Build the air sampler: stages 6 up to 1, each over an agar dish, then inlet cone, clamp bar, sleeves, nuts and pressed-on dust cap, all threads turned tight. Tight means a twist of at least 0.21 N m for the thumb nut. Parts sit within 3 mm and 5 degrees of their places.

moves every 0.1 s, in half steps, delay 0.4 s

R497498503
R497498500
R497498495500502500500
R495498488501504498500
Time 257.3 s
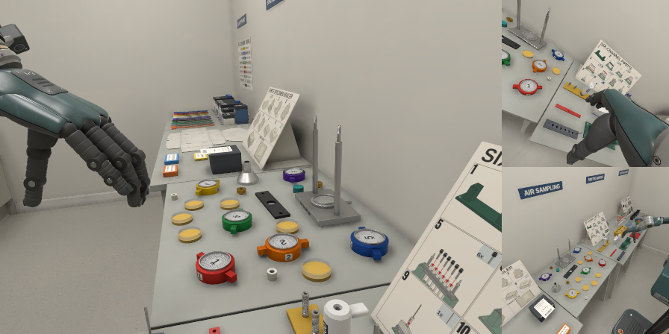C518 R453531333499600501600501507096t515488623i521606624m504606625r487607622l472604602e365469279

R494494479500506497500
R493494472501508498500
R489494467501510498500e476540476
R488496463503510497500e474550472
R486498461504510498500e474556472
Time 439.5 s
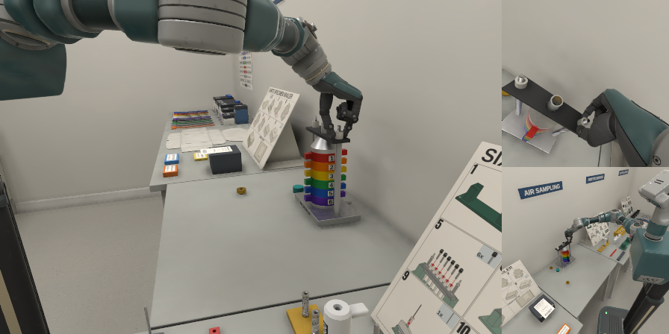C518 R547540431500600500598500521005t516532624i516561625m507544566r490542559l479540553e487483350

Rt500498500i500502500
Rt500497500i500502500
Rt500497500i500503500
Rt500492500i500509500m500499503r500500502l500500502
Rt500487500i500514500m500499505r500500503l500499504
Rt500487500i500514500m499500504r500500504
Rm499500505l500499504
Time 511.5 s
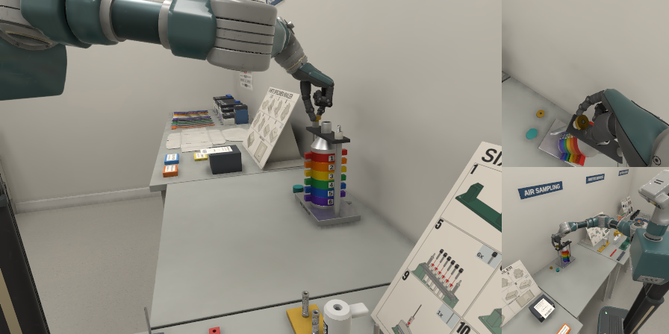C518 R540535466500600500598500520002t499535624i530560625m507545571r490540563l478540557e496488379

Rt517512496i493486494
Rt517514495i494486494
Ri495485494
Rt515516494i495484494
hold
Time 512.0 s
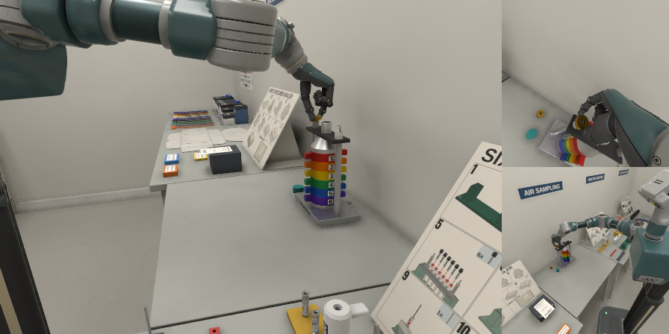C518 R540535466500600500598500521006t502533624i525562625m507545571r490540563l478540557e496488379

Rt510496501i496503500
Rt508493501i499507500
Rt504493501i501506500
Rt495497500i506503500
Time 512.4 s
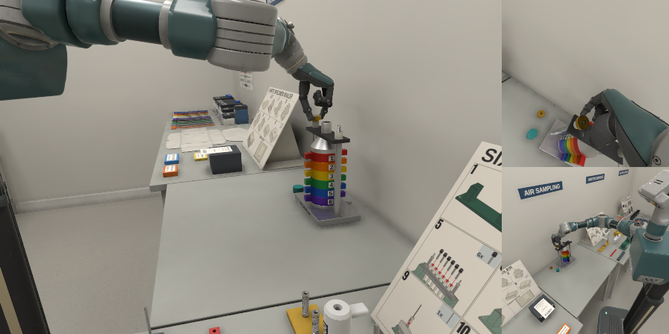C518 R540535466500600500598500521010t505530623i519565625m507545571r490540563l478540557e496488379

Rt487502500i512498500
Rt484507500i515493500
Rt488509500i511492500
Rt498511500i503490499
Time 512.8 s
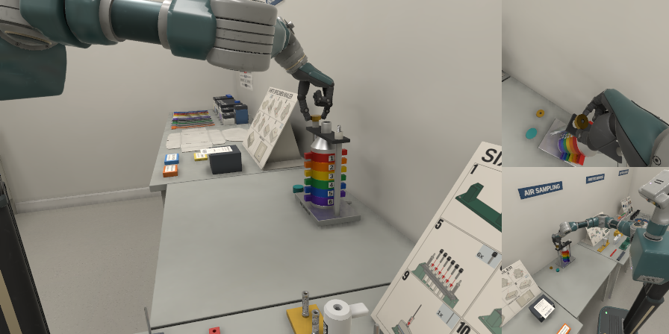C518 R540535466500600500598500521018t514524624i516570625m507545571r490540563l478540557e496488379

Rt508515499i494486497
Rt514517497i491483494
Rt515511499i492487496
hold
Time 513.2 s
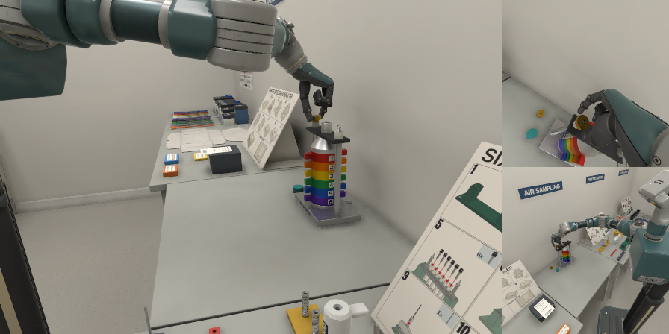C518 R540535466500600500598500521012t498528624i531565625m507545571r490540563l478540557e496488379

Rt515510498
Rt516512496i494486494
Ri493486494
Rt516514495i493486493
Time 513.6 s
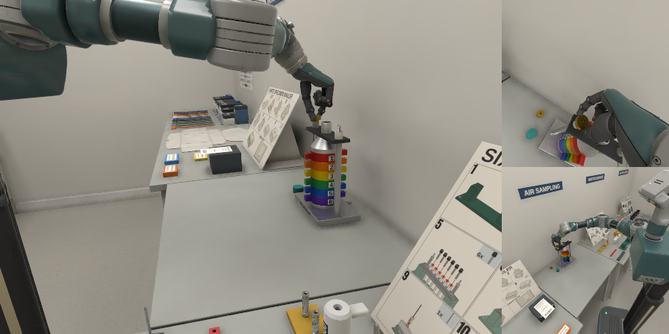C518 R540535466500600500598500520003t500535624i529561625m507545571r490540563l478540557e496488379

Rt515515495i493485494
Rt516516494
hold
Rt510497501i496502500
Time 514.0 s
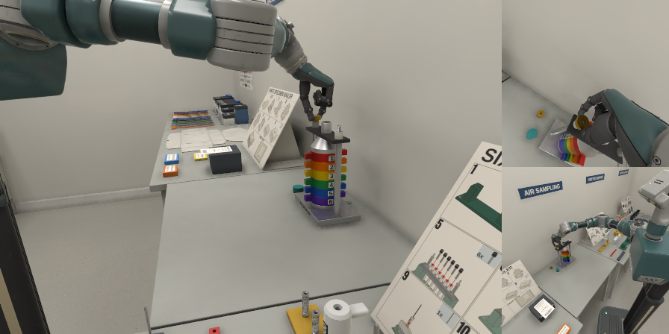C518 R540535466500600500598500521007t504532624i525562625m507545571r490540563l478540557e496488379

Rt507494501i497506500
Rt504493501i498506500
Rt498496500i503504500
R497498500t490501500i510500500
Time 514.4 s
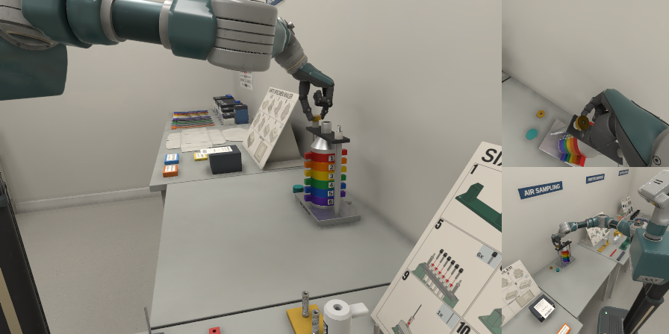C518 R540535466500600499598500521010t507529623i517565625m507545571r490540563l478540557e496488379

Rt485506500i515495500
Rt485508500i514492500
Rt494510499i507491499
Rt505513499i498487498
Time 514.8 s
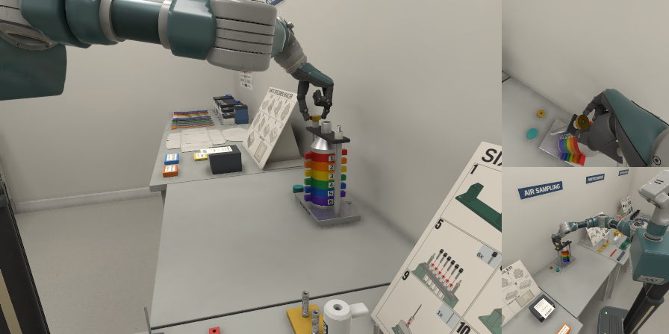C518 R539535466500600500598500521019t513523624i515571625m507545571r490540563l478540557e496488379

Rt513517498i492483495
Rt516511499
Ri492487495
hold
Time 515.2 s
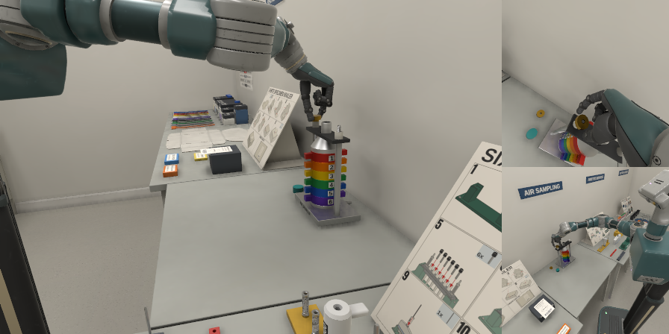C518 R540535466500600500598500521011t497529625i531565625m507545571r490540563l478540557e496488379

Rt514511498i492487495
Rt514512497i493486494
Rt515513496i493486494
hold
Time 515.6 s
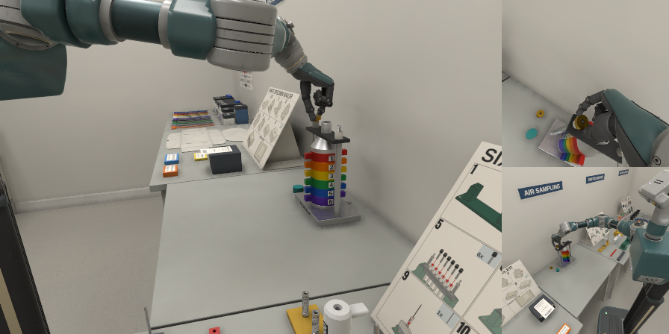C518 R540535466500600500598500520003t501534624i530561625m507545571r490540563l478540557e496488379

Rt515514495i494486494
hold
Rt505497500i496502500
Rt504495501i499504500
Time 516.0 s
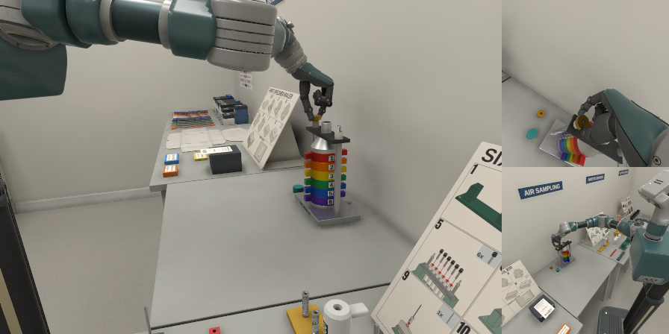C518 R540535466500600500598500521007t503532624i526562625m507545571r490540563l478540557e496488379

Rt503494501i500506500
Rt500496500i502503499
Rt495499500i506500500
Rt490504500i509496500
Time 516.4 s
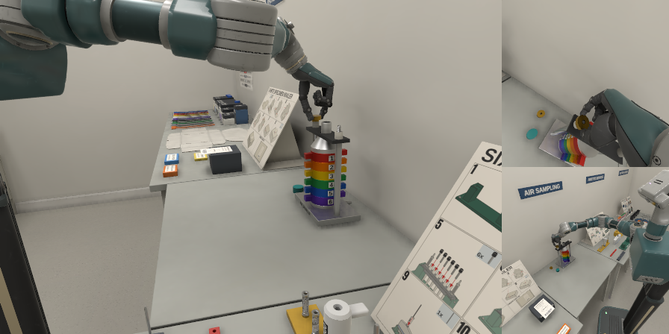C518 R540535466500600500598500521010t505530623i521565625m507545571r490540563l478540557e496488379

Rt489507500i510493500
Rt493508500i506492500
Rt502511499i499490498
Rt511515498i493485496
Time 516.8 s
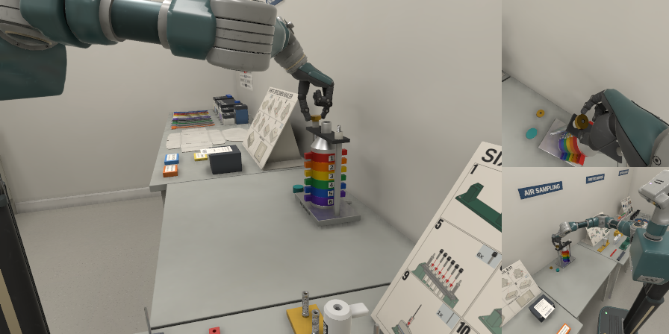C518 R540535466500600500598500521018t507524624i523570625m507545571r490540563l478540557e496488379

Rt514517497i491483494
Rt515510499i492487495
hold
Rt514509499i493487495
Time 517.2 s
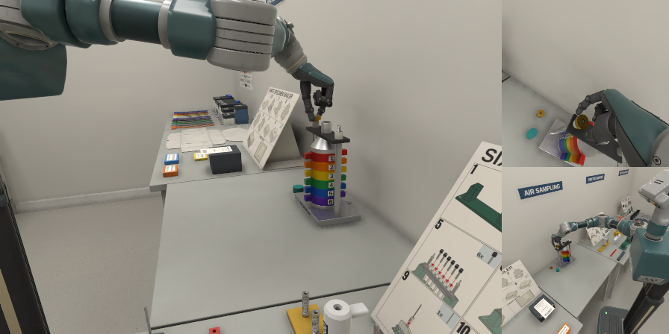C518 R540535466500600500598500520006t497533624i532562625m507545571r490540563l478540557e496488379

hold
Rt514510498
Ri494487495
Rt515511498
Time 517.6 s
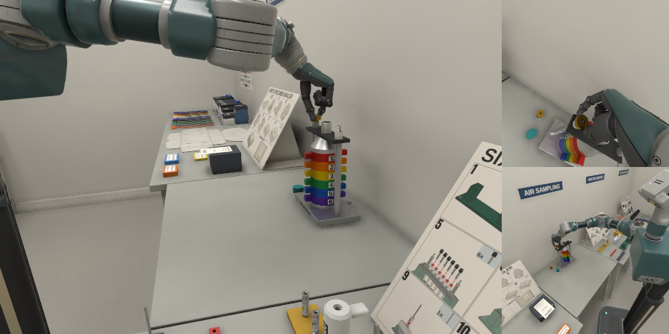C518 R540535466500600500598500520003t501535624i528561625m507545571r490540563l478540557e496488379

Rt515511498
hold
Rt502496501i501501500
Rt500493501i503504500
Rt499493501
Rt498497500i503501499
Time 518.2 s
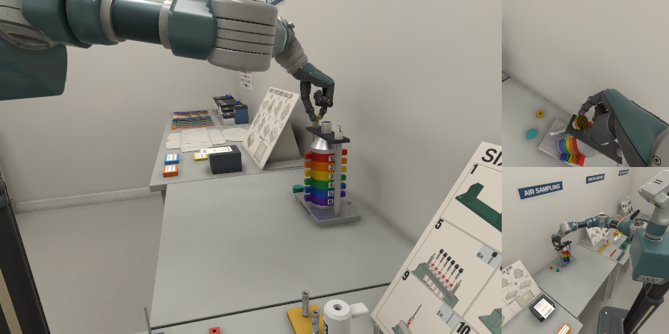C518 R540535466500600500598500521005t501534623i525563625m507545571r490540563l478540557e496488379

Rt496501500i504499500
Rt495503500i504497500
Rt496504500i504497500
Rt502507500i499494499
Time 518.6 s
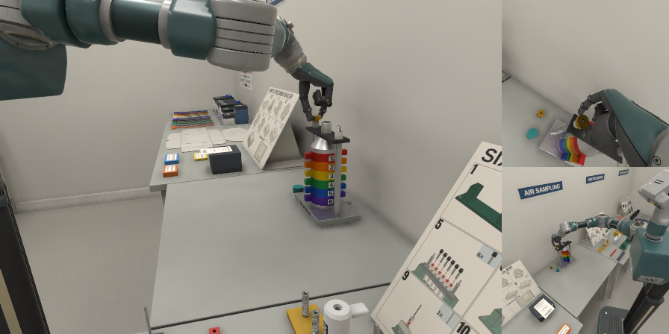C518 R539535466500600500598500521013t501528624i528566625m507545571r490540563l478540557e496488379

Rt509512499i494488497
Rt514516498i490483495
Rt516510499i492486496
Rt515509499i493487496
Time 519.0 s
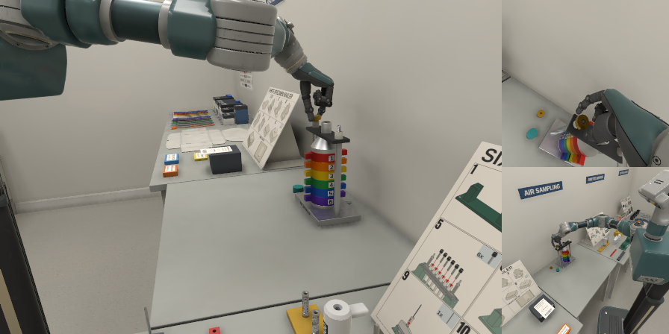C518 R540535466500600500598500521008t496531624i533563625m507545571r490540563l478540557e496488379

hold
hold
hold
Ri493487495
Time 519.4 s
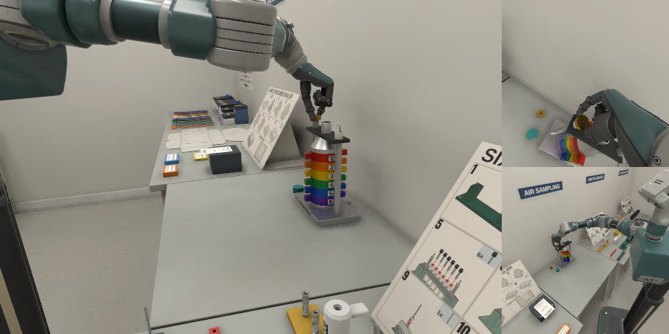C518 R540535466500600500598500520003t500535624i530561625m507545571r490540563l478540557e496488379

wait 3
Rt510515497i495484494
Rt505508499i498491497
Rt499499500i503500499
Rt497495500i504503499
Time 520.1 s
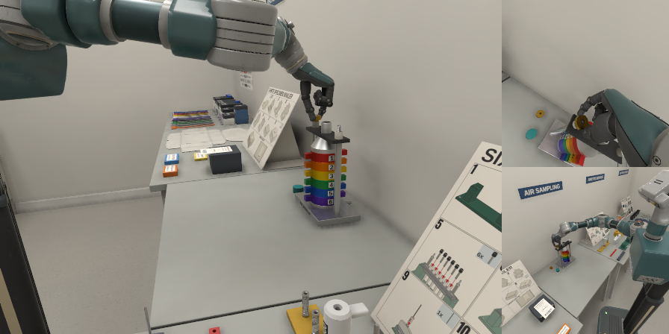C518 R540535466500600500598500521004t501534624i527562626m507545571r490540563l478540557e496488379

Rt500493500i500505499
Rt507491500i494507500
Rt513492500i488507500
Rt515494500i487505500
Rt499501500i501499500
Rt503499501i497500501m500499503r500500502l500500501
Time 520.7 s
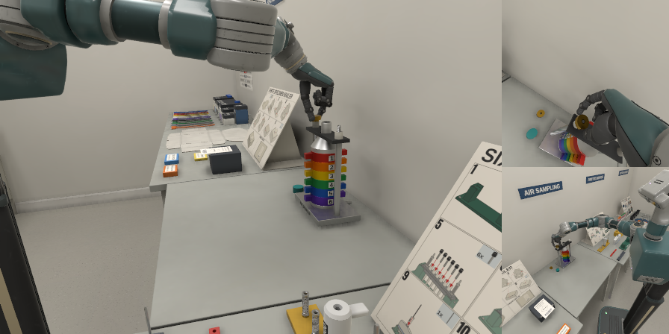C518 R539535466500600500598500521009t498531624i530564625m507545571r490540563l478540557e496488379

Rt503499500i497500500l501499503
Rt507504500i494503500r500500503
Rt504507500i497497500
Rt501505500l500500501
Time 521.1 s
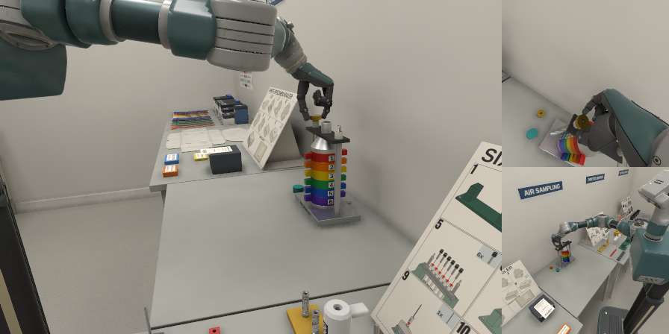C518 R539535466500600500598500521020t512523624i518571625m507545571r490540563l478540557e496488379

Rt500499500
Ri500494500
Rt501506499i501494499r500501499
Rt501515496i501487496m500500498r500500497l500500498
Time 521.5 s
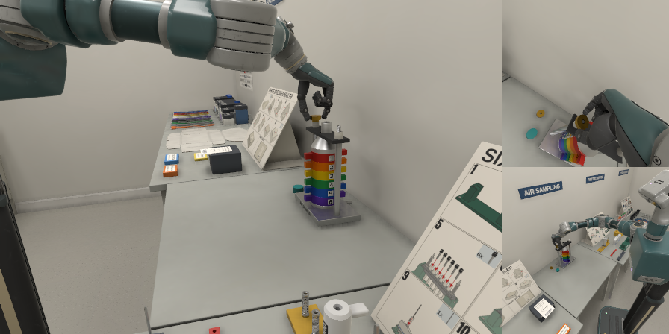C518 R540535466500600500598500521016t515526624i516572625m507544574r490540566l479539559e496488379

Rt502522494i503481494m500500497
Ri503481494r500500497l501500497
R499498502i503481494m500500497r500500497l501501497
R497498503m500500497r500500497
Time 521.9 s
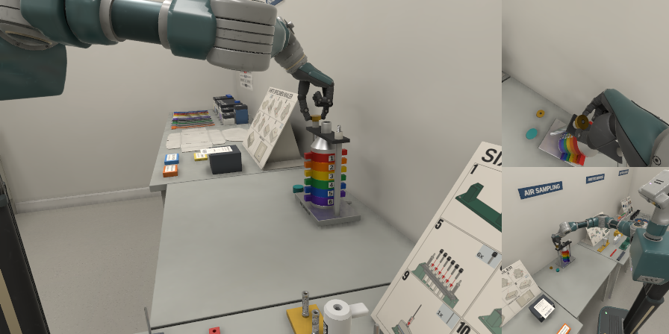C518 R540535466500600500598500520014t515526624i515567626m507544574r490540566l479539560e496488379

Rt501521494m500500497r500500497l500500498
R497500503501500498500m500500497r500500497l500500498
hold
Rm500500497r500501497l500501498
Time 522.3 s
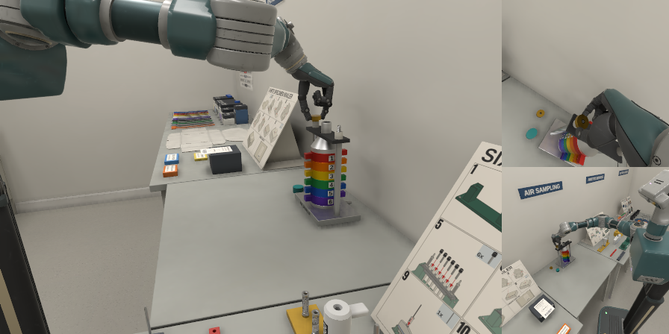C518 R540535466500600500598500520012t515528624i516566625m507544571r490540562l479539557e496488379

Rt501512497i502488497m500500502r500500502l500500501
Rt500498500i500502500m500500503l500499503
Rt499495500i501505500m500500505r500499504
Rt494497500i506503500r500500503l501500503
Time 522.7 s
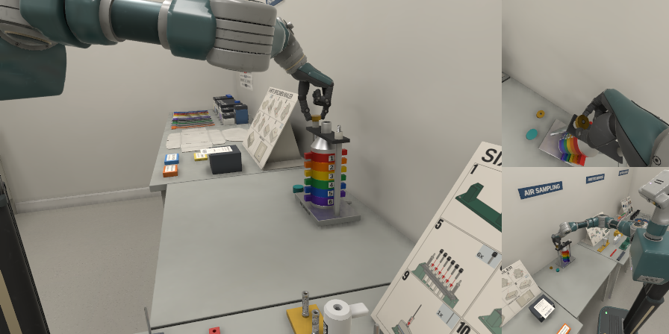C518 R540535466500600500598500520012t515528624i515566625m507544566r491540559l479540554e496489379

Rt488501500i512499500m500500503r500500503
R496498499t484506500i515494500l500500502
Rt488509500i512492500m500500502r500500502
Rt497511500i503490499
Rt508515499i495486497m500501502l501500501
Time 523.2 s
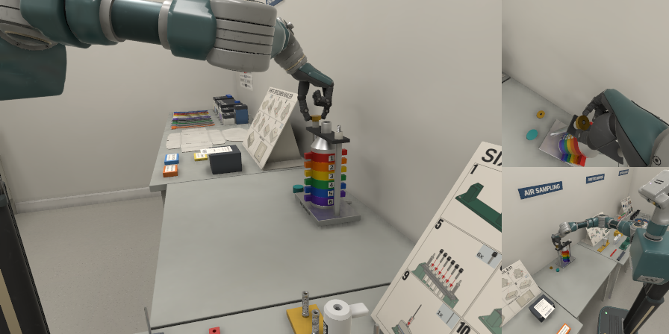C518 R540535466500600500598500520017t513524625i517570625m507544570r491539562l479539557e496489379

Rt514517498i491483495r500500501
Rt516512499i492487496
Ri493488495l500500501
Rt516512498i493487495r500500501
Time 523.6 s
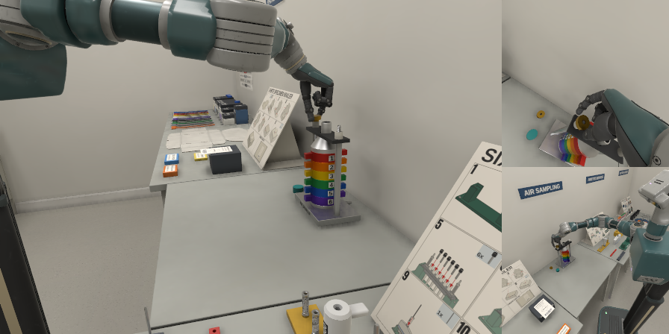C518 R540535466500600500598500520006t498531625i532562625m507544573r491540565l479539558e496489379

Rt515514497i493487494
Rt516515496i493486494
Rt516516494i493486493m500500501
Ri494485493
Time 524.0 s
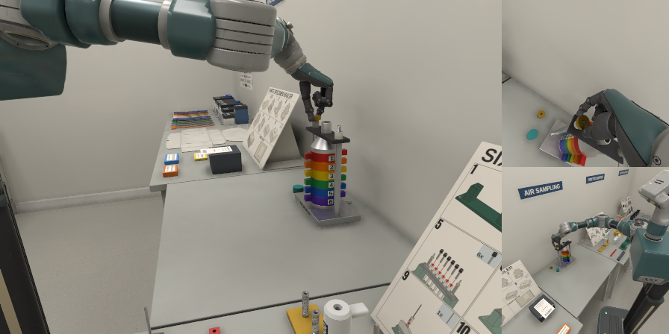C518 R539535466500600500598500521005t502532625i528560626m507545574r491540566l479539559e496489379

Rt516517494i495484494
hold
Rt510498501i496502500
Rt509495501i496505500
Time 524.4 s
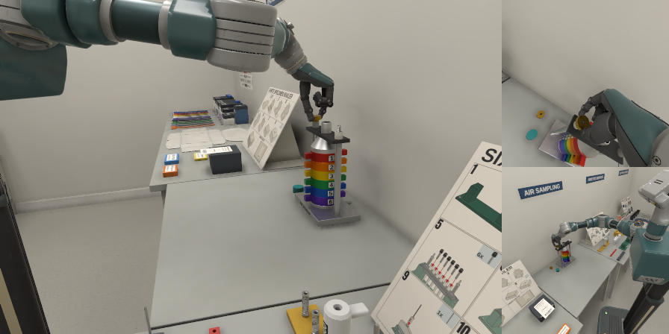C518 R540535466500600500598500521008t504531625i524563626m507545574r491540566l479539560e496489379

Rt508495501i497505500
Rt500497500i502503500
Rt491501500i509500500
Rt485505500i514495500
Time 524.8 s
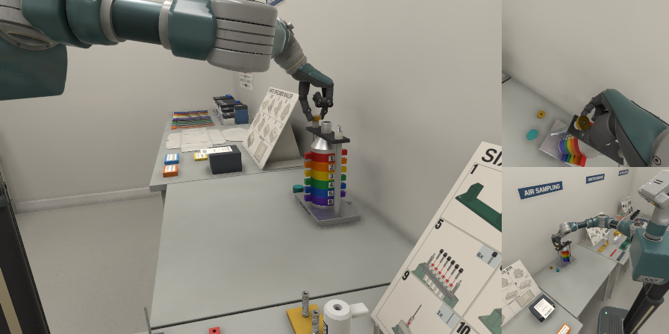C518 R540535467500600500598500521011t506529624i518565625m507545575r491540566l479539560e496489379

Rt485508500i514492500
Rt493510499i507491499
Rt504513499i498488497
Rt513517498i492484495
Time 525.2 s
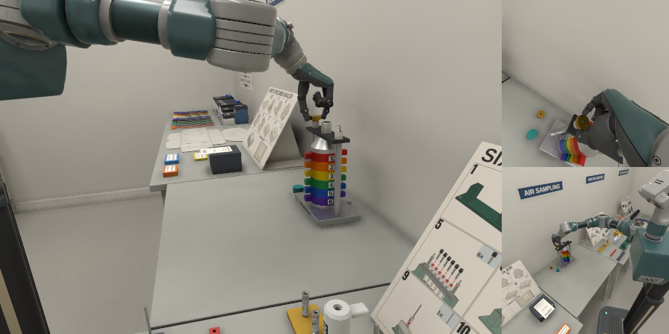C518 R540535466500600500598500520019t510524625i519570626m507545575r491540566l479539560e496489379

Rt514516497i491483494
Rt516511499i493487496
Ri493487495
Rt517512498
